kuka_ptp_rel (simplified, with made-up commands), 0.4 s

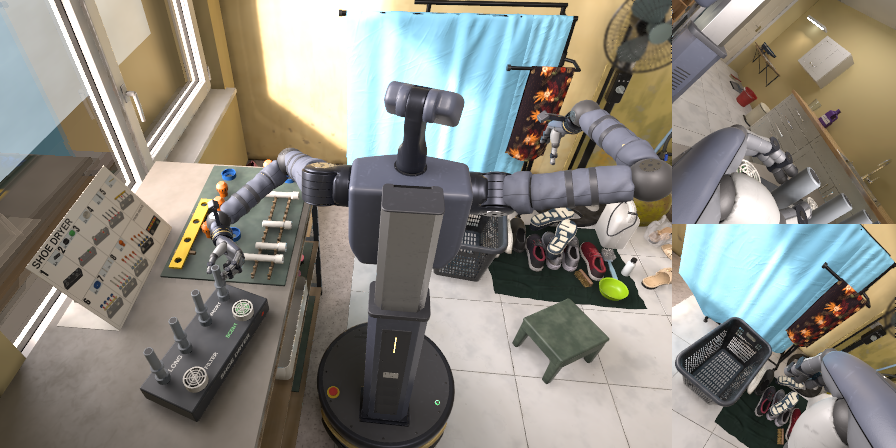R joints 36 117 -32 119 103 -50 16, 411 -459 262, 0 0 -100, 100 0 0, 96, tips 15 -12 123, 21 106 124, 4 106 125, -13 107 122, -28 104 102. L joints 66 23 123 111 24 63 13, -106 495 158, -98 19 0, 19 98 0, 26, tips 23 -26 124, 26 -67 125, 11 -67 125, -10 -43 56, -22 -41 51. Torso joints 648. Base. Camera -861 76 1113, 71 9 -70, 11 -99 -1

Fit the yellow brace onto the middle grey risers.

R: PTP_REL {A1 0.00, A2 0.05, A3 0.06, A4 0.09, A5 -0.02, A6 -0.01, A7 0.09}
L: PTP_REL {A1 4.02, A2 -6.93, A3 -3.37, A4 -0.28, A5 -4.00, A6 4.94, A7 -1.58}
L: GRIP(52.6)
L: SET_thumb({thumb_x -4.7, thumb_y 10.4, thumb_z 0.0})
L: SET_index({index_x -1.9, index_y -10.4, index_z 0.0})
L: SET_middle({middle_x -3.7, middle_y -10.5, middle_z 0.0})
L: SET_ring({ring_x 0.1, ring_y 1.7, ring_z 8.2})
L: SET_little({little_x 0.3, little_y 1.6, little_z 6.9})
